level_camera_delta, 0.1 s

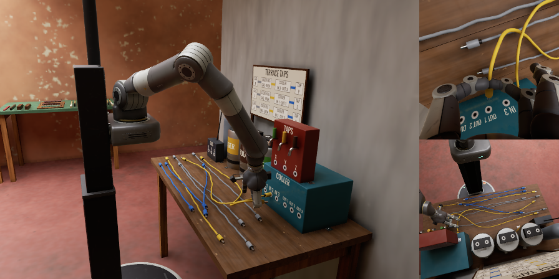R 203 609 1149, 9 97 22, -5 -22 97, 0, tips 0 -11 157, 30 94 176, 0 7 159, -30 106 172. Base. Camera 696, 0 28 96, 100 -2 0

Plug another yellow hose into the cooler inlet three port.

R501510519505478495500t500515489i500500500m500475481r500502499 B500500500
